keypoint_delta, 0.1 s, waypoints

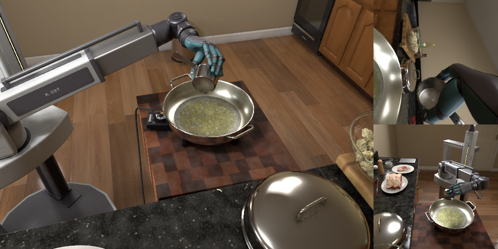R 64 513 767, -4 54 -84, 83 -46 -33, 72, tips 15 2 123, 21 91 122, 4 88 123, -12 84 120, -28 84 106. Camera 737, 0 69 73, 100 0 0

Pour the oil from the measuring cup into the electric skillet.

R496481484519532537488551529t502524498i499481501m500499500r500500500l500500500
